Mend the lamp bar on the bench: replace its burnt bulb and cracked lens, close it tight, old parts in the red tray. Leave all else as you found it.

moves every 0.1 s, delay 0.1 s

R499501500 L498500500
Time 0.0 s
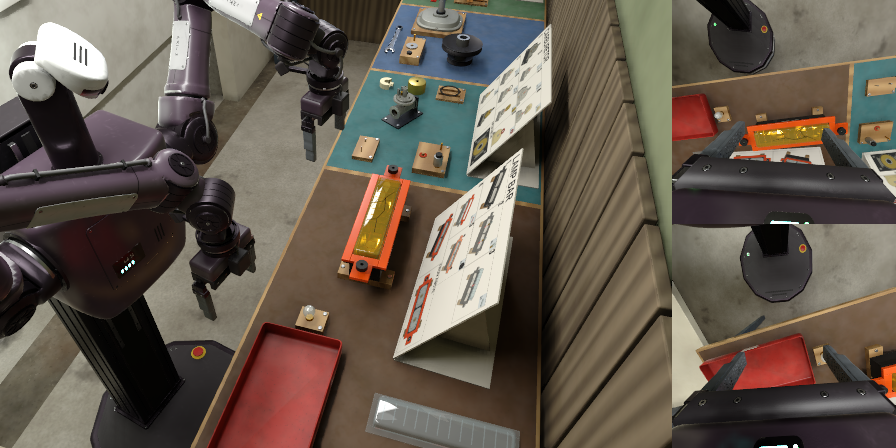C546 R450694393500600500549500587110e394595344 L494667468500600500549500587110e431602510

R499499500 L498499500
R498494500e500494500 L499494500e500494500
R498488500e500487500 L499488500e501487501
R498484500e500482500 L498483500e500482501
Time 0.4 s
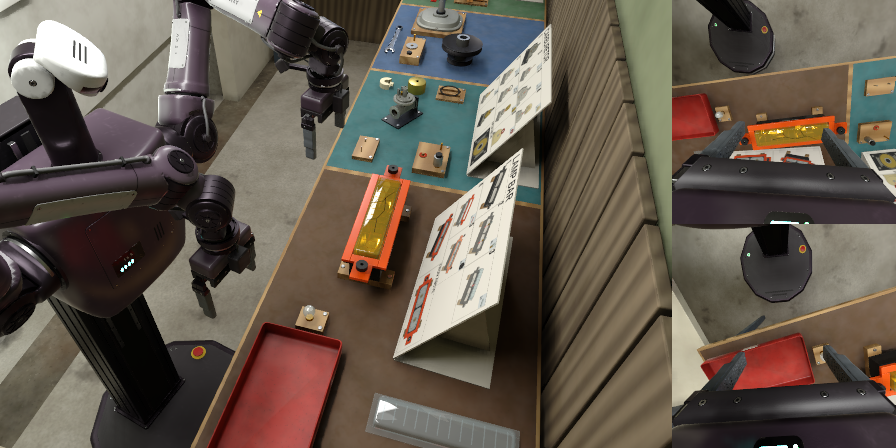C546 R450691393500600500549500587110e394594344 L494664468500600500549500587110e431601510

R498479500e499480500 L498479500e499479499
R499476499e497479500 L499475500e499477497
R499477499e498479500 L499476499e499478498
R499480500e500480500 L498480499e499479500
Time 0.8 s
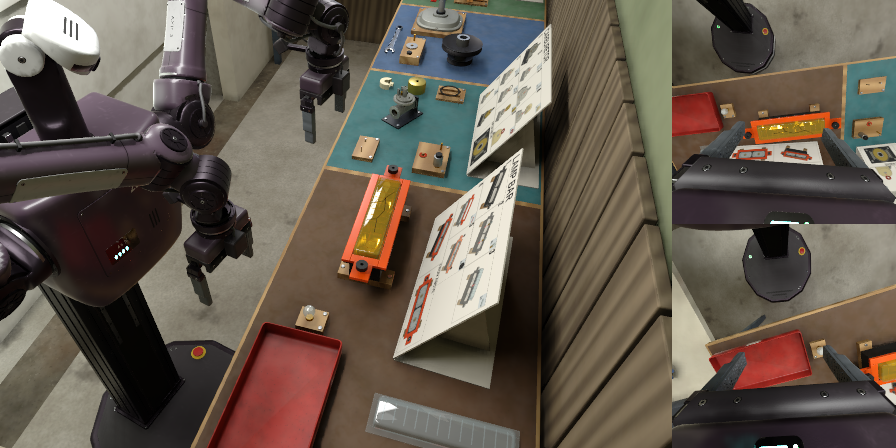C546 R450681393500600500549500587110e393585344 L494654468500600500549500587110e431592510

R499480500e500480500 L498481500e500480500
R498480500e500480500 L499480500e500480500
R498480500e500480500 L499480500e500480500
R499482500e501480500 L498482500e500481501
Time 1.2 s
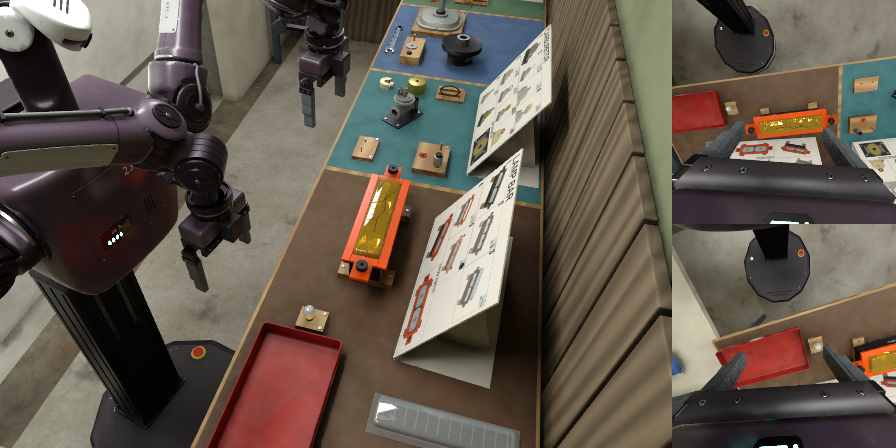C546 R450672393500600500549500587110e393576344 L494645468500600500549500587110e431582509

R499483500e501480500 L498482500e500481501
R499481500e500480500 L498480500e500480500
R498480500e500480500 L499480500e500480500
R498481500e500480500 L498481500e500480500
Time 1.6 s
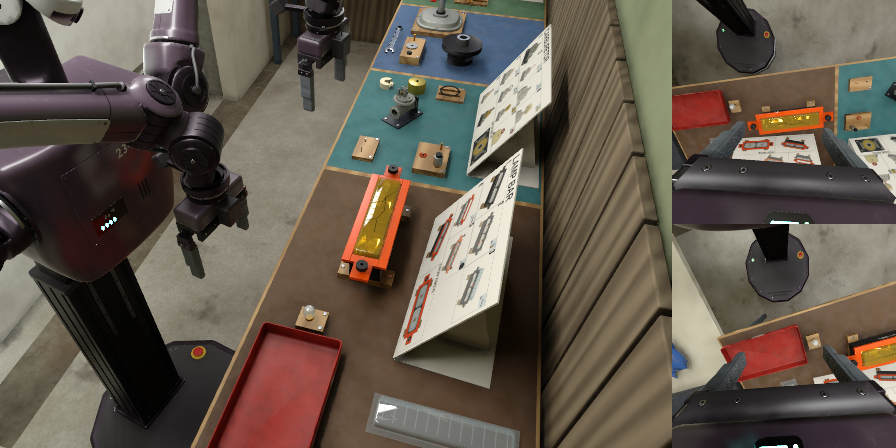C546 R451664393500600500549500587110e393567344 L494637468500600500549500587110e431573509

R498481500e500480500 L498481500e500480500
R499481500e500480500 L498481500e500480500
R499482500e501480500 L499482500e501481501
R498486500e503481500 L499486500e502483504
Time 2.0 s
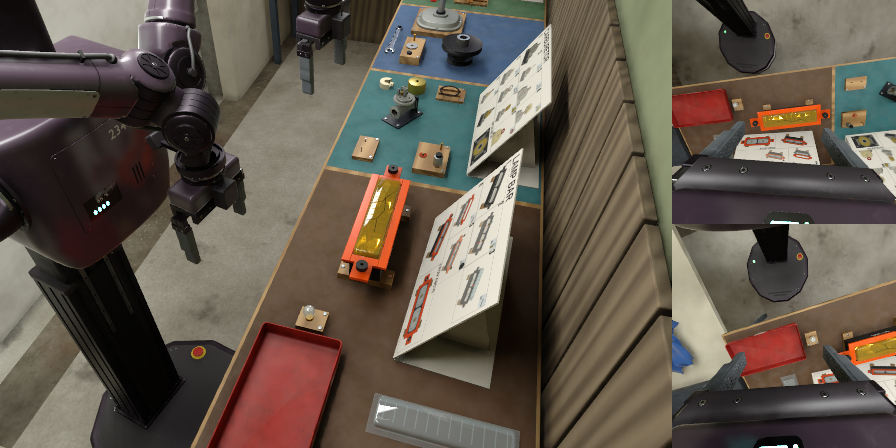C546 R450654393500600500549500587110e393558344 L494627468500600500549500587110e431565509

R498492500e503487500 L498492500e502488504
L498497500
hold
hold
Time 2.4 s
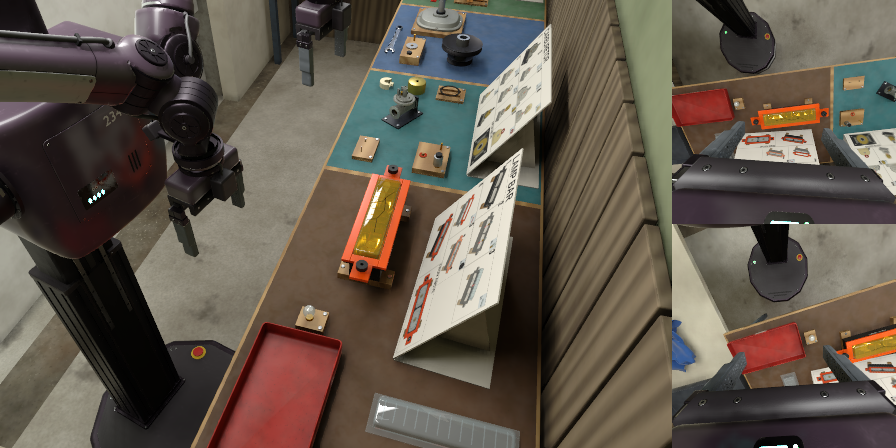C546 R450651393500600500549500587110e395552344 L494624468500600500549500587110e431559511

hold
hold
B500501501
B502507509
B505517520
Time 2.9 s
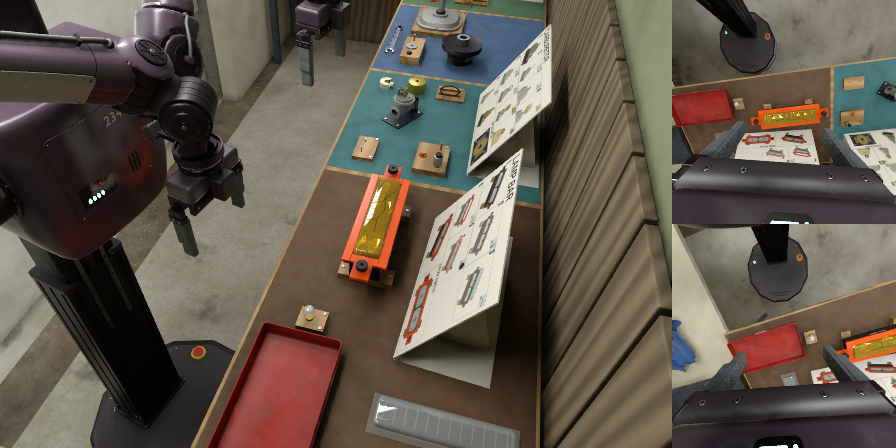C546 R450651393500600500549500587110e394552345 L494624468500600500549500587110e431559511

B508528533
B510537543
B512544551
B512548556
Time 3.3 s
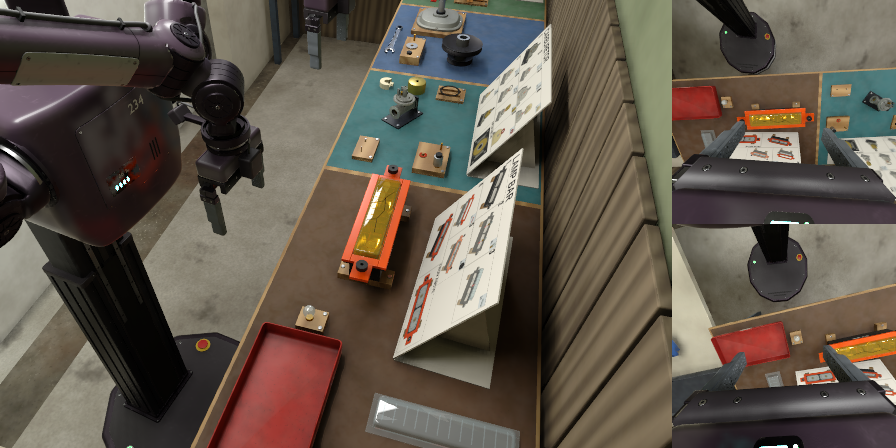C546 R461651408500600500540500592110e410552355 L497624487500600500540499592110e431559523

B512551560
B512550559
B512548556
B511543550
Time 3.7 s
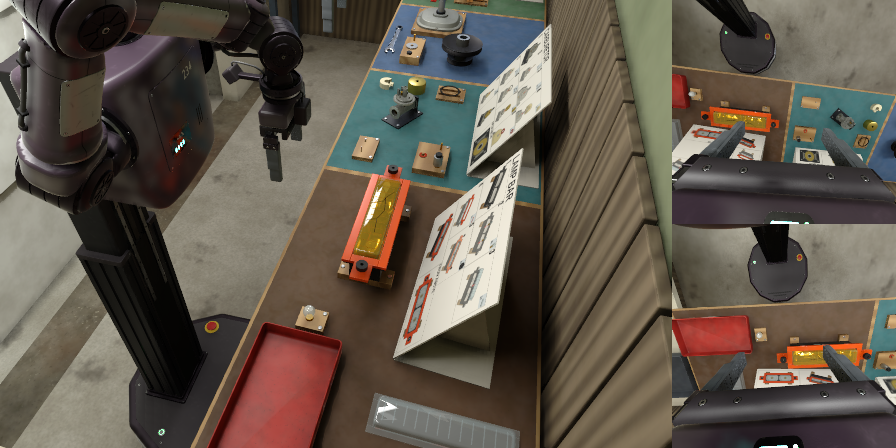C546 R478651441500600500523500597110e437552378 L499624525500600500523500597110e427559548

B509536543
B507526532
B505517520
B502507508
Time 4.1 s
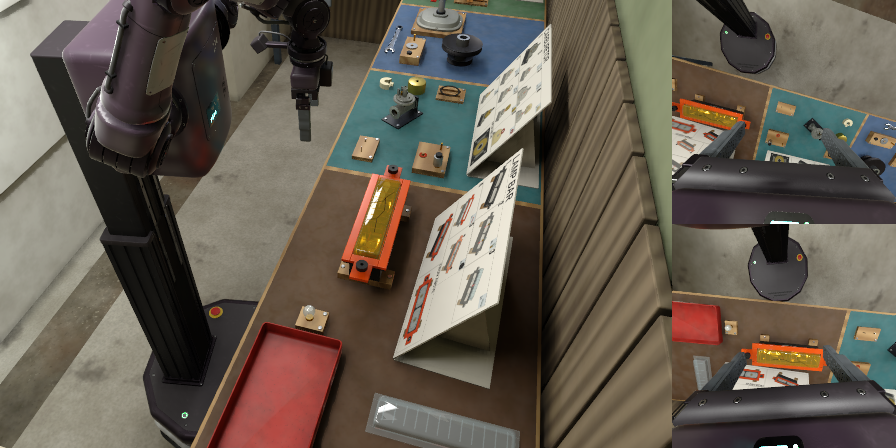C546 R486651467500600499510501600110e454552399 L496624553500600500510500600110e422560566

R499501496
L499500497
hold
hold
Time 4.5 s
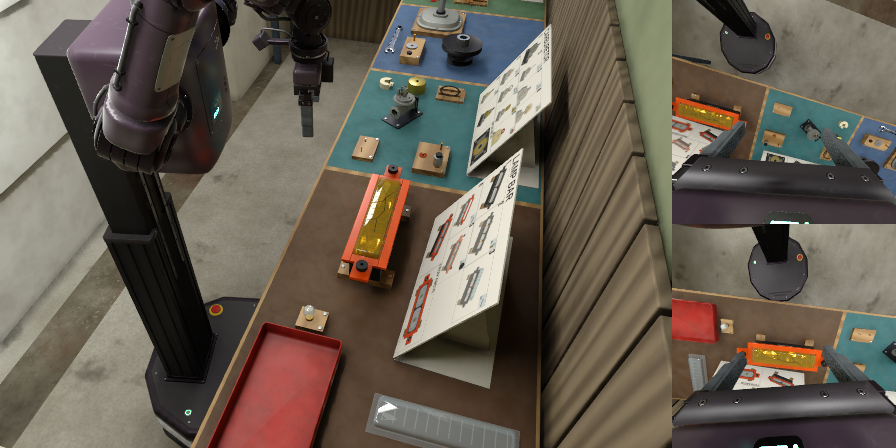C546 R487651468500600500508500600110e456552401 L495624554500600500508500600110e421559568

hold
hold
hold
hold
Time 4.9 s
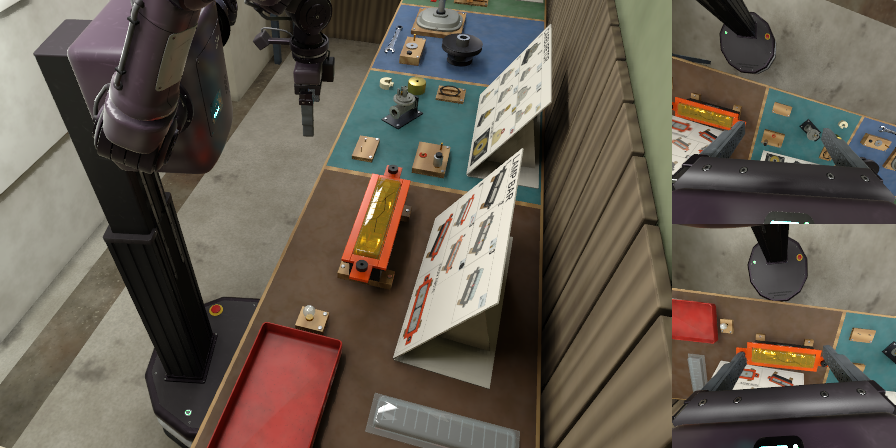C546 R487651469500600500508500600110e456552401 L496624555500600500508500600110e421559568

hold
hold
hold
L499501500499500499500
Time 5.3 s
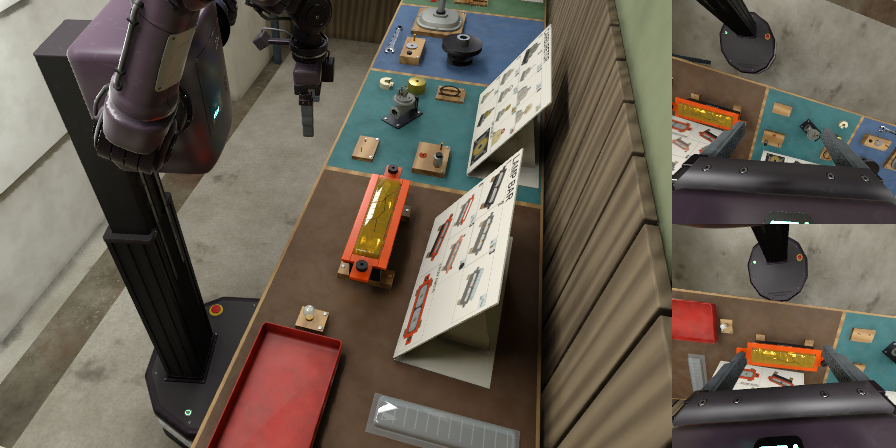C546 R487651469500600500508500600110e456552401 L496624555500600500508500600110e421559568

L499501501498501498500
L499501503498502497500
L499501504497502496500
L499502504496503496500
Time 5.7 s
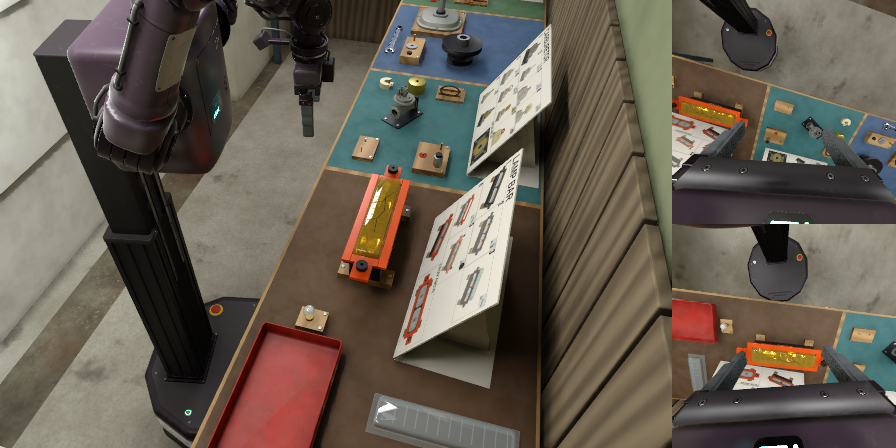C546 R487651469500600500508500600110e456552401 L496624556503600497510503599110e420561570

L500503504495504495500
L502503503495504494500
L502504503494505493500
L503505502493506492500
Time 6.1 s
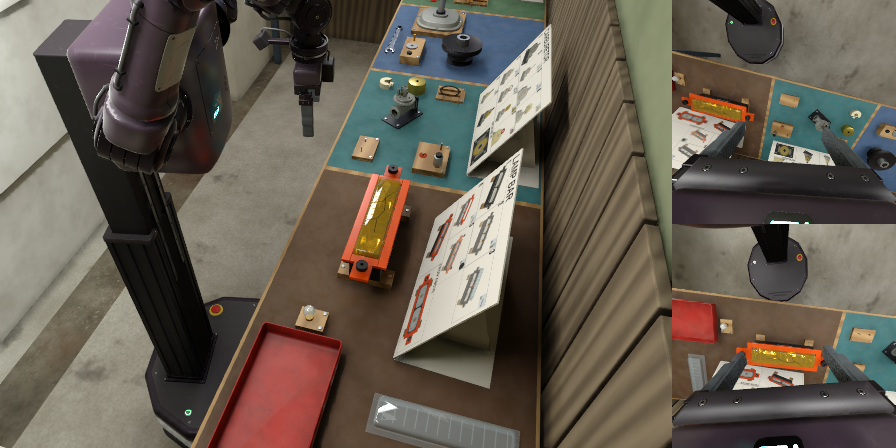C546 R487651469500600500508500600110e456552401 L497626558511599488517510598110e416567575

L505506501493507491500
L506506499493508490500
L508506496493509489500
L510506493492510489500
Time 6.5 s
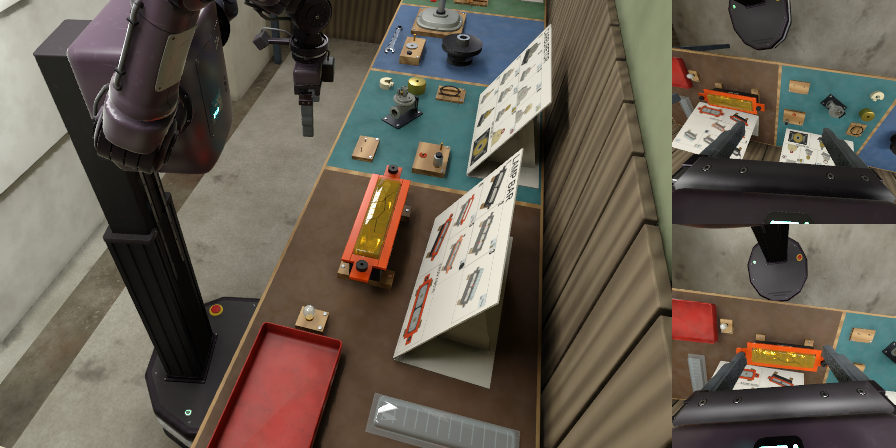C546 R487651469500600500508500600110e456552401 L500628559523594475530517594110e411578583

L512507489492511489500e499532517
L514507486492511488500e503536518
L515507482492512488500e507536517
L516507477492513489500e514534515
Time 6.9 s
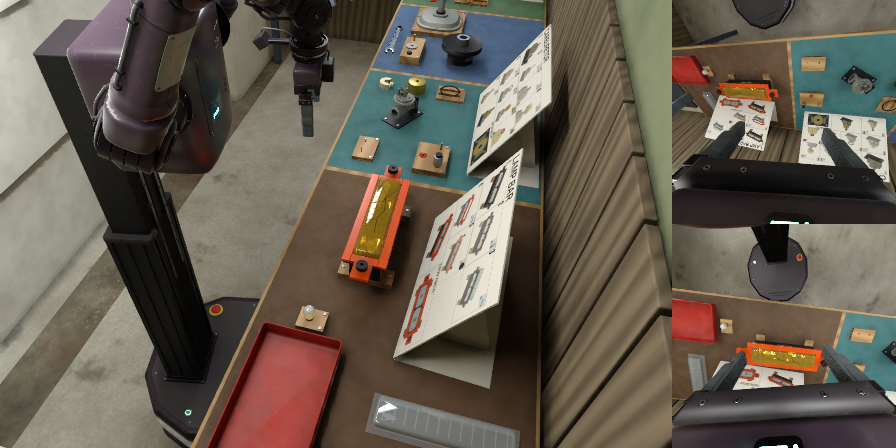C546 R487651469500600500508500600110e456552401 L506631554533585459549522584110e410592590

L517506472493514489500e518533514
L517503467494515488500e522532512
L517500463495516487500e526530510
L516497459496517487500e530524507
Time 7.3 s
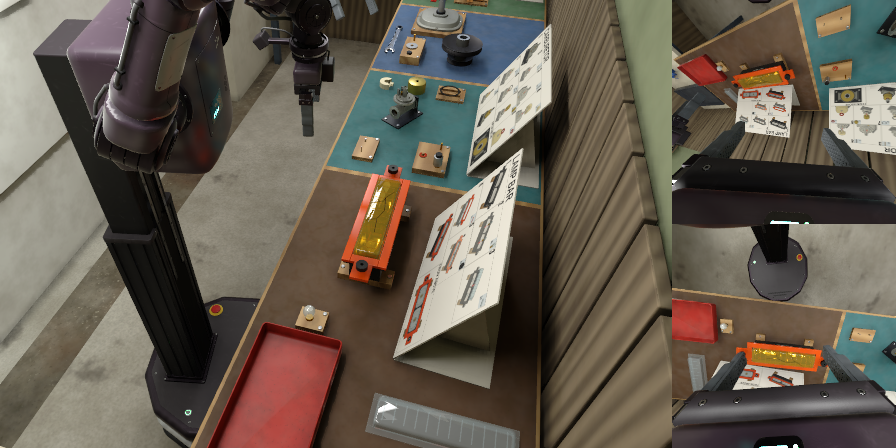C546 R487651469500600500508500600110e456552401 L514633541535573442570520568110e418607596

L514495456498518487500e532517506
L512494454499518487500e536513502
L509492453501518486500e536508500
L506491452502518486500
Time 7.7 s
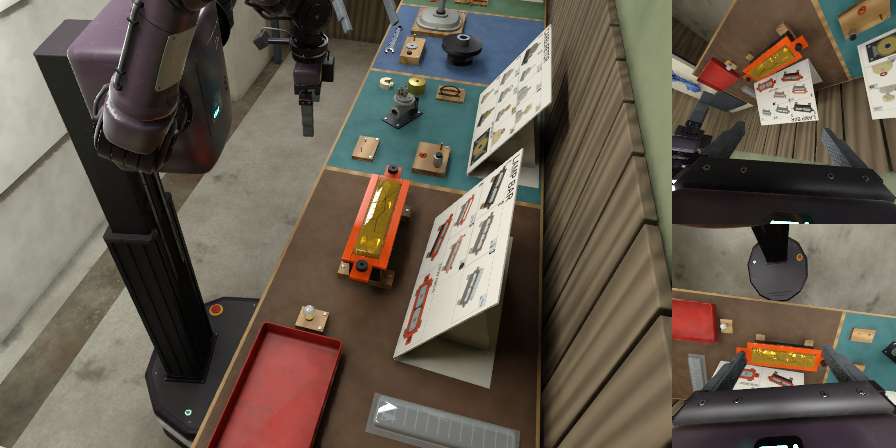C546 R487651469500600500508500600110e456552401 L521630521531565431589505545110e434616598

L503495451504518486500e536497495
L502503451507520487500e541492491
L501517455511522489500e542484489
L500531462513523491500e539480485
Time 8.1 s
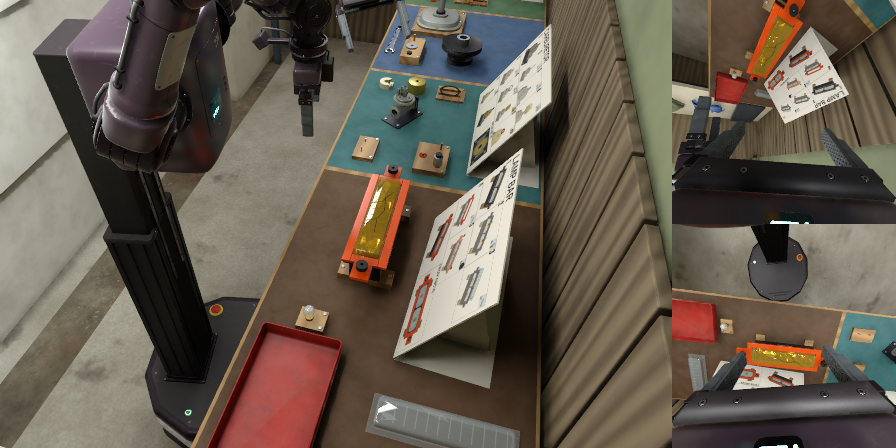C546 R487651469500600500508500600110e456552401 L522630500522566428597483515110e451615596

L498541470515523493500e538480482
L496545478516522494500e535480480
L496545485516521495500e531479479
L497544492517520495500e528478478
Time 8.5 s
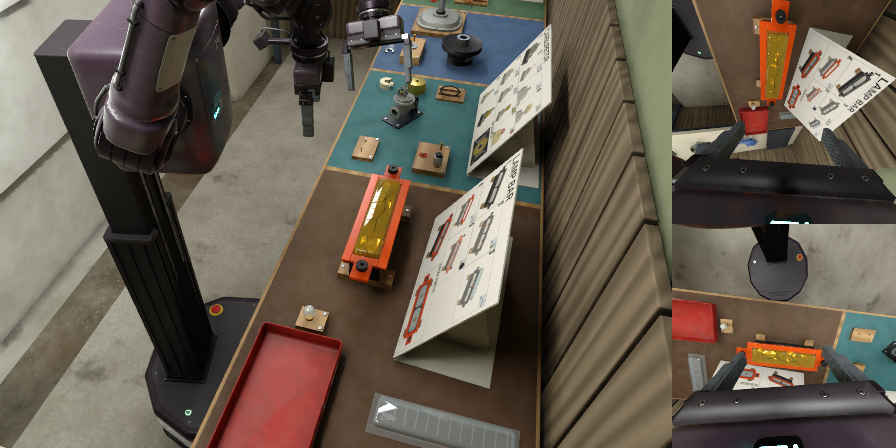C546 R487651469500600500508500600110e456552401 L522648488506580440593474476110e468606588

L497542499517519494500e524478476
L498538505516518495500e520479477
L499534510516516496500e517479477
L501530513516515496500e515480477
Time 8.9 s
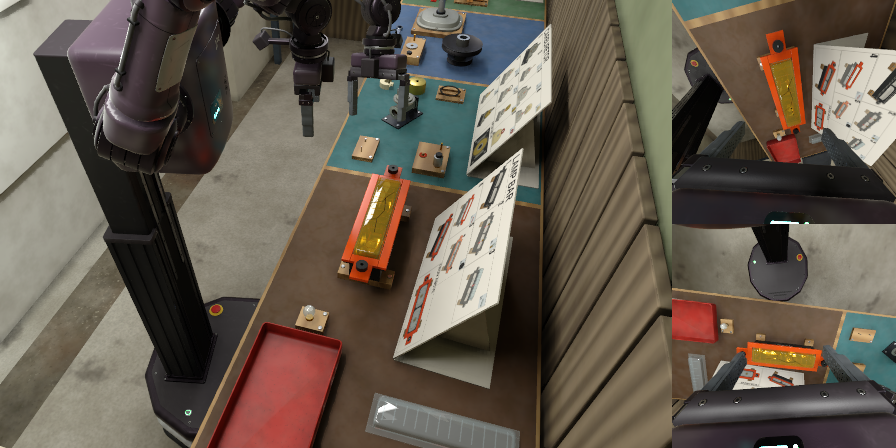C546 R487651469500600500508500600110e456552401 L522666488498592461580478444110e479596578

L502526516515514496500e512482478
L503522518513513496500e509484480
L503518518512511497500e507485482
L504514518511509498500e506487483
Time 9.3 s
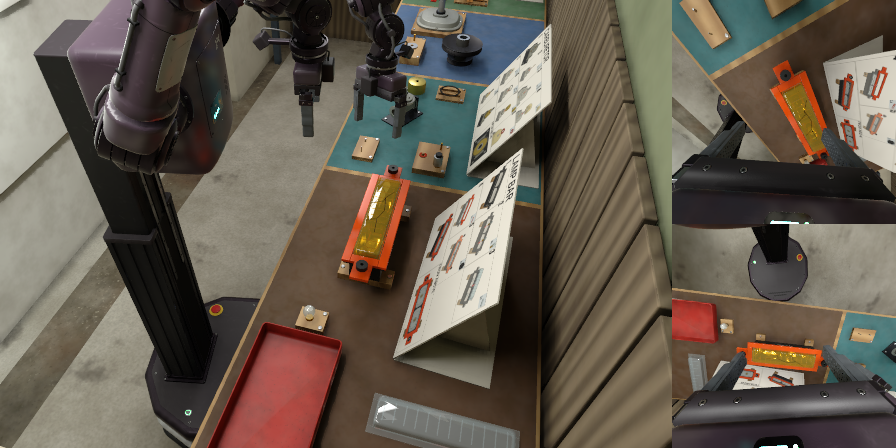C546 R487651469500600500508500600110e456552401 L523677496498598483564488424110e484588568

L504511516510508498500e505489485
L503508514508507498500e503491488
L502505511506505499500e502493491
L501504508504503499500e502496493
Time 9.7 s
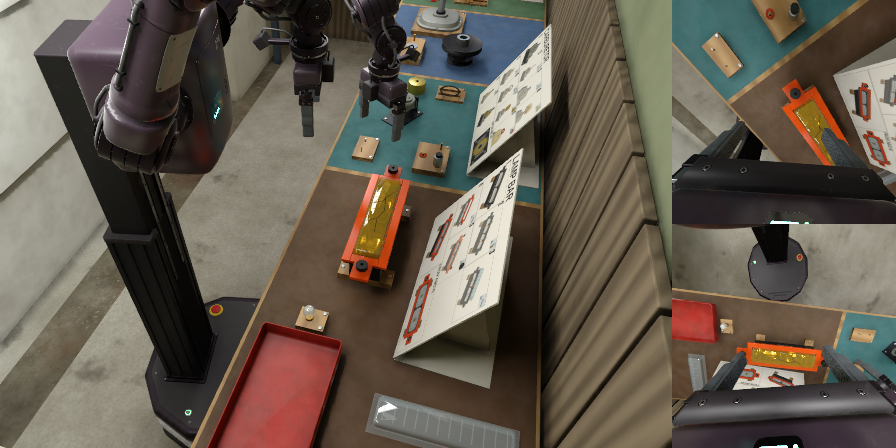C546 R487651469500600500508500600110e456552401 L525682503499600497555498416110e486583562

L500502504503501499500
L499501501
hold
hold
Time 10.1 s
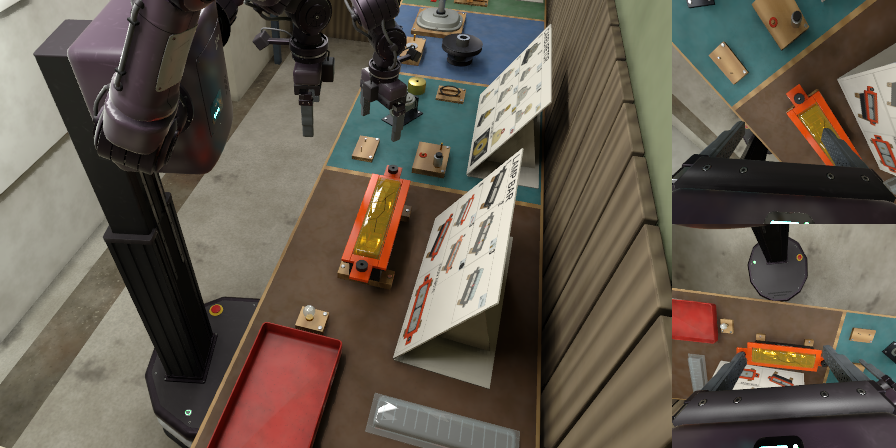C546 R487651469500600500508500600110e456552401 L526682504500600500553500415110e486582560

L499501500
hold
hold
L498501500
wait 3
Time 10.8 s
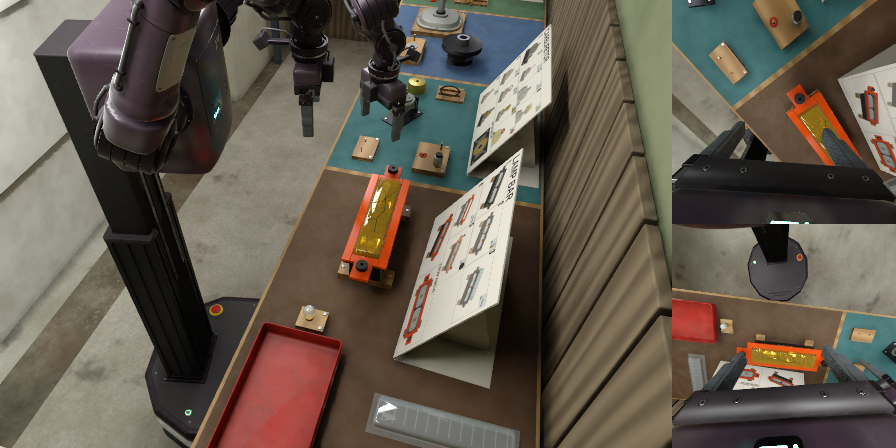C546 R487651469500600500508500600110e456552401 L526682505500600500553500415110e486582560

R500503497500510500460 L500502499500509500460e503507502
R502507494500521500460 L501504498500520500460e506515505
R505510491500534500460 L503507498500531500460e507513502
R506513488500545500500 L504509498500541500500e507510499
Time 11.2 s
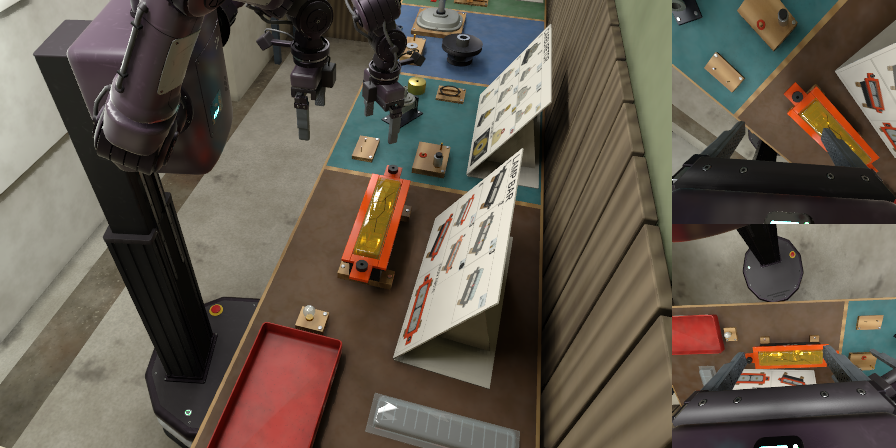C546 R488653467500600500531500595107e457553400 L526684504500600500534500406102e488585561

R507515486500550499460 L504510498500547500460e506508498
R507515485500552499460 L505510498500549500464e505505496
R506515486500553500473 L505510498499550500500e506507497
R506515486500553500500 L505510498499550500500e506507497
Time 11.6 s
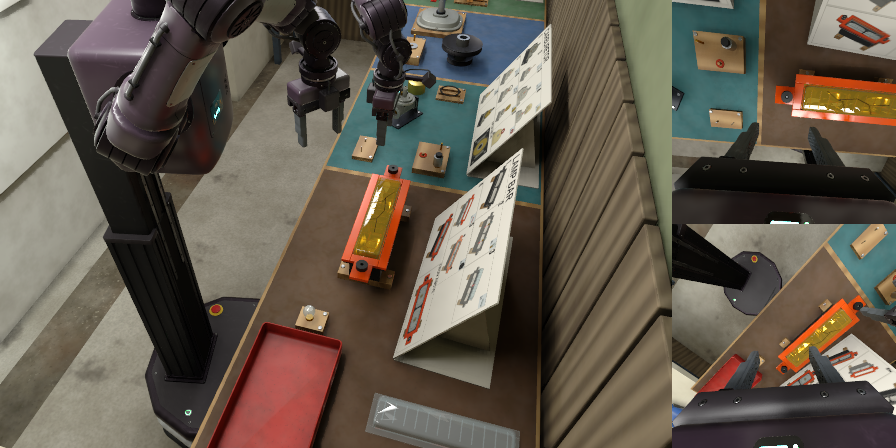C546 R491659461500600500589500546070e464558395 L529688503500600500463500407070e490588560

R507515486500554500500 L504510498500550500500e506508497
R507515485500554500500 L504510498500550499500e505507496
R507515485500553499500 L505510498500550499500e505508497
R507515486499553499500 L505510498500550500500
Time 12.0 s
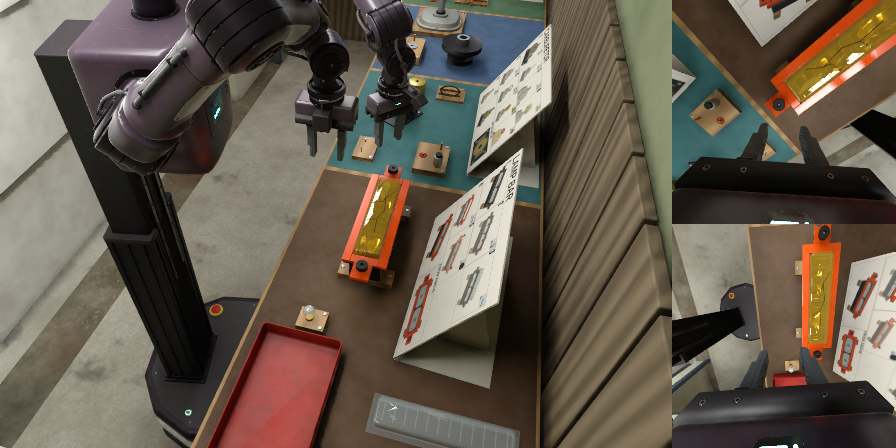C546 R495666455500600500594501465044e470565389 L531692503500600500409500459044e493592558

R507515487499553500500 L504510498500550500500e505507497
R507515487500553500500 L504510498499549500500e505506496
R507515486500553499500 L504509498499544500500
R507515486500553499500e506515488 L503507498500538500500
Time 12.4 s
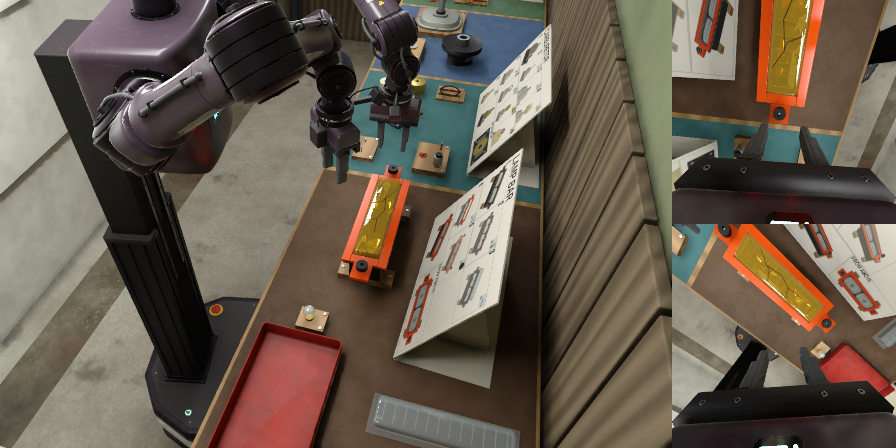C546 R498672449500600500538500408044e475572384 L534696502500600500406500533044e495594557

R506515486500553500500e505514489 L502505499500528500500
R507514486500554500500e505516489 L501504499500518500500
R507515486500553500500e505516489 L500502500500509500500
R507515486500553500500
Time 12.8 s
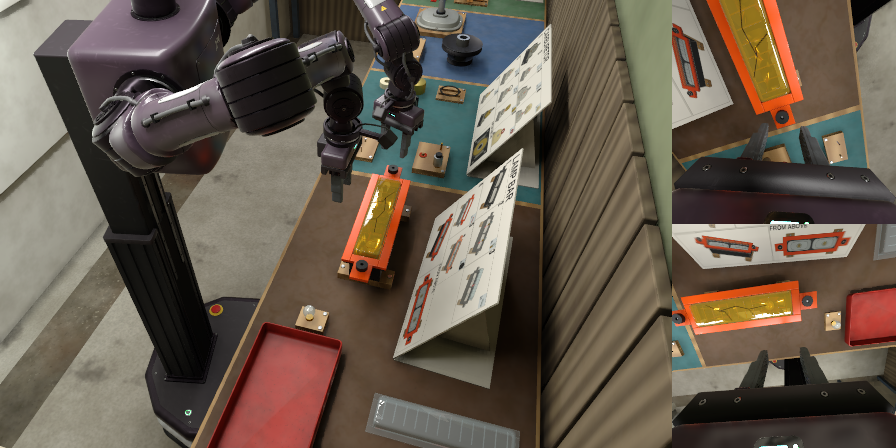C546 R502679442500600500458500409044e478579379 L535698501500600500425500566044e496593554

R507515486500553499500
R507515486499553499500 L499501500
R507514487500553500500e502515491
R507515487500553500500e501514491
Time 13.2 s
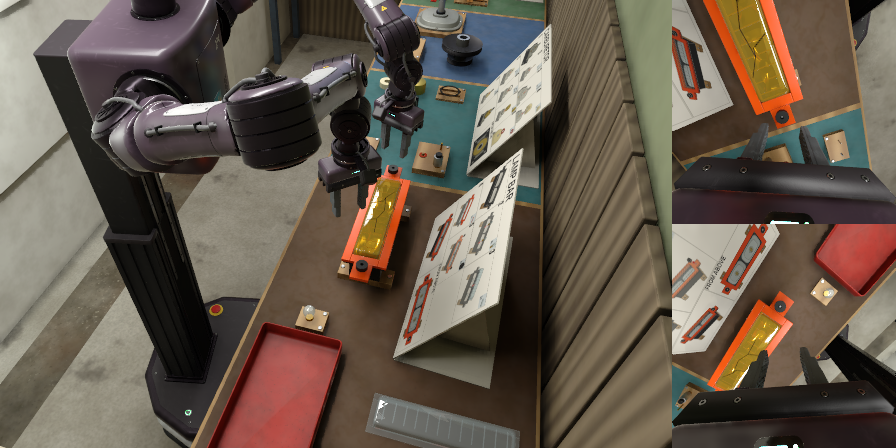C546 R506685436500600500405500469044e480588373 L535698501500600500425500566044e496593554

R507515486500553500500e501515491
R507515486500553500500e500515489
R507515486500553500500e500516491
R506515486500552500500e499516490
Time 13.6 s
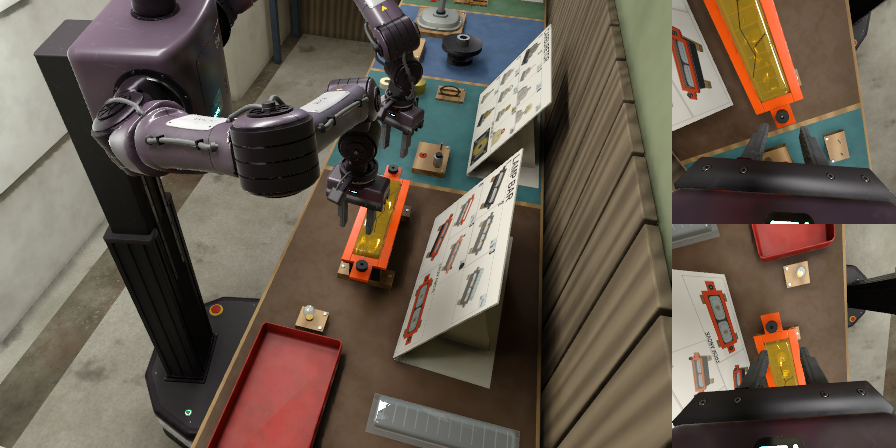C546 R509692430500600500413500549044e480594369 L535698501500600500425500566044e496593554

R506513488500548499500e499514492
R505511490500542499500e499511494
R503509493500531500500
R502506495500520500500
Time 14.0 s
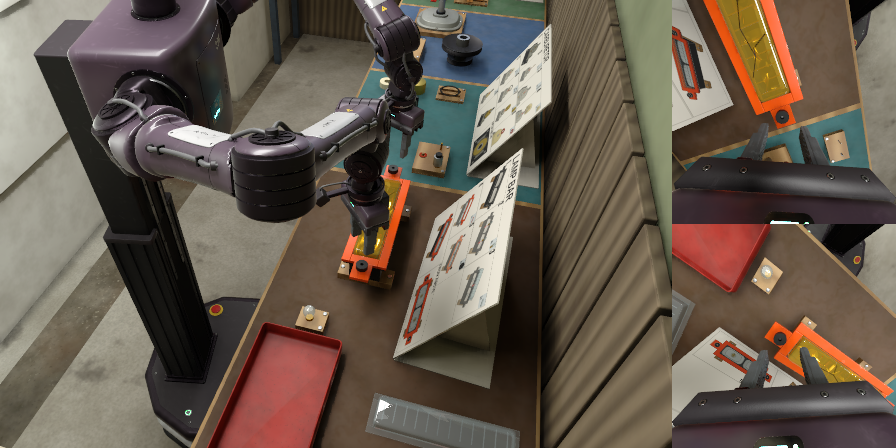C546 R512697425500600500464500593044e479600365 L535698501500600500425500566044e496593554

R501503497500510500500
hold
hold
hold
hold
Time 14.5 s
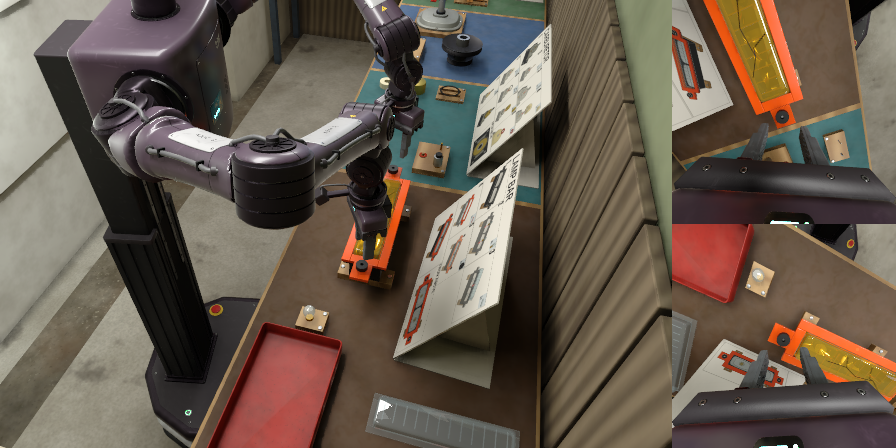C546 R513698424500600500477500597044e479602364 L535698501500600500425500566044e496593554

R498501501
hold
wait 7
R498510499500503500489 L499510499500499499489
R497520499500507500500 L500520498
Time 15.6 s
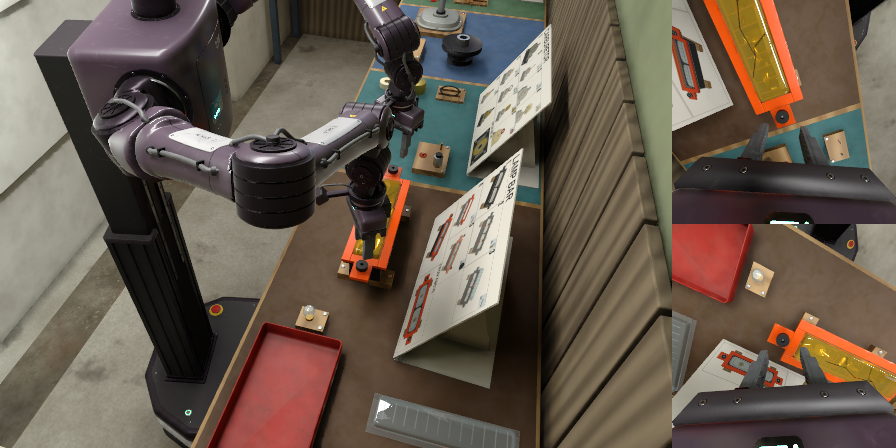C546 R512698424500600500477500597044e479602364 L535698501500600500425500566044e496593554

R498527499500509500500 L500527498500498500500
R499529499500509500500 L500529498
R498524499500506500500 L500524499
R498517499 L499517500
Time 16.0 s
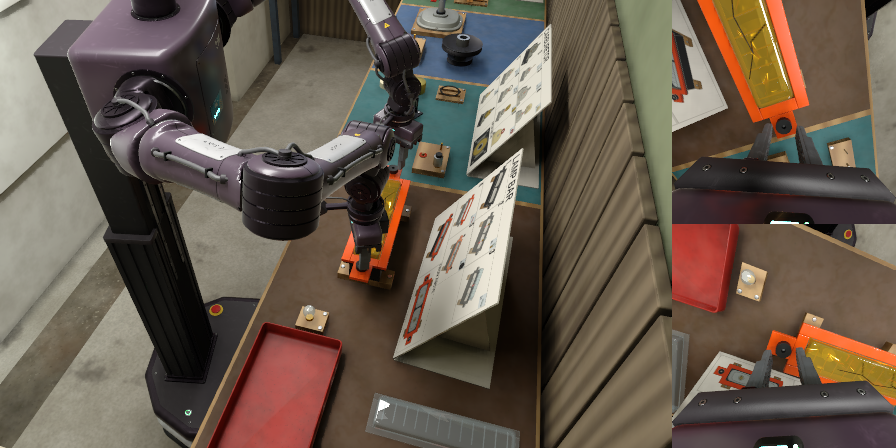C546 R512709423500600500489500599033e481608365 L536709501500600500423500564033e499599551

R499509500 L498509500
hold
hold
hold
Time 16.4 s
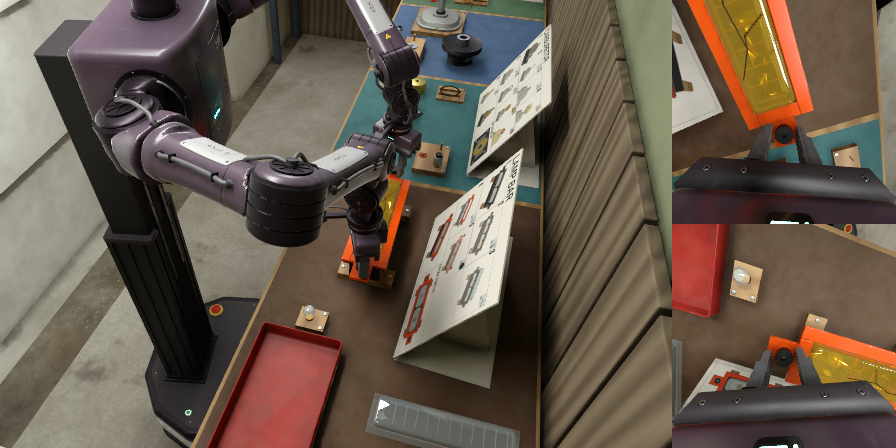C546 R512714423500600500490500600033e482611365 L536714500500600500423500564033e500602550

hold
hold
L499500500
hold
L499500500
hold
hold
R499501500500500499481 L499500500500499500482
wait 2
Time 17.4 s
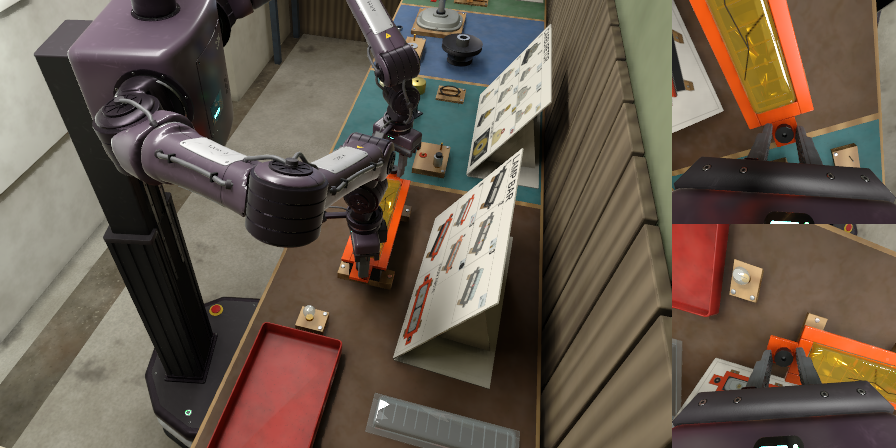C546 R512714423500600500490500600033e482611365 L536713500500600500423500564033e500602551

hold
L500501500
hold
R499500500500496500500e501496502 L500501500500496500500
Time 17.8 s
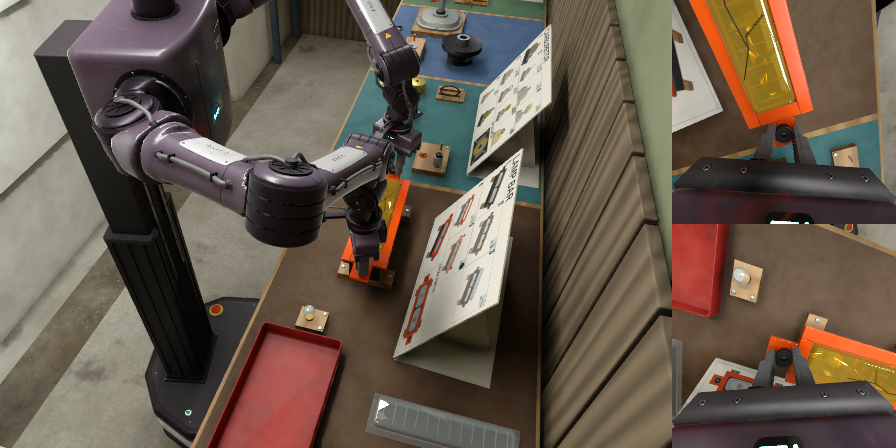C546 R512714423500600500490500600023e482611365 L535713500500600500423500564023e500602551

R499500500500475500500e502491505 L500501500500476500500
R499500500500453500500 L500501500500453500500
R499500500500444500500 L500501500500443500500
R499500501500442500500e503488508 L500501500500441500500
